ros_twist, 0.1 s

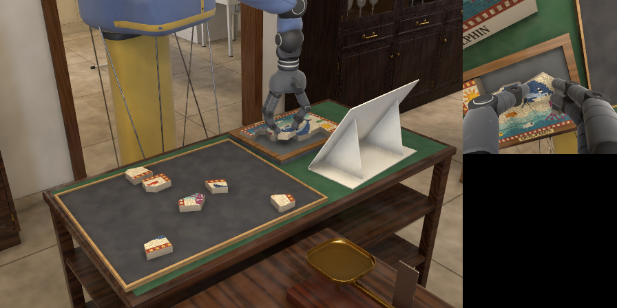R 744 -286 78, -1 0 -100, -65 -76 1, 39, tips 0 -31 177, 15 31 179, -15 31 178. Camera 1423 -1535 710, -51 73 -46, 82 57 -2

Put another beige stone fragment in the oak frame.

twist: {linear: {x: 0.017, y: 0.031, z: -0.011}, angular: {x: 0.02, y: -0.01, z: 0.10}}
gripper: {position: 0.025}
thumb: {thumb_x: 0.000, thumb_y: 0.000, thumb_z: 0.000}
index: {index_x: 0.000, index_y: 0.000, index_z: 0.000}
middle: {middle_x: 0.000, middle_y: 0.000, middle_z: 0.000}
